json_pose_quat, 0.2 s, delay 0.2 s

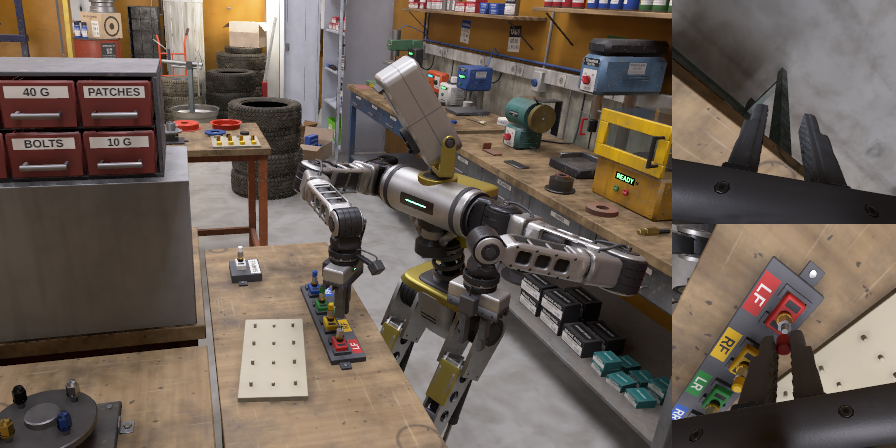R 440 115 112, 0 -1 -100, 90 44 -1, 13. L 310 371 122, 0 0 -100, -15 99 0, 29. Base. Camera 1166 985 757, -58 -73 -36, -79 61 4
{"right": {"position": [0.440, 0.115, 0.112], "rotation": [0.000, -0.527, -0.850, 0.003], "gripper": 0.013}, "left": {"position": [0.310, 0.371, 0.122], "rotation": [0.000, -0.077, 0.997, -0.001], "gripper": 0.029}, "base": [0.000, 0.000, 0.000]}

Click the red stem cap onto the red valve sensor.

{"right": {"position": [0.441, 0.114, 0.108], "rotation": [0.000, -0.527, -0.850, 0.001], "gripper": 0.000}}
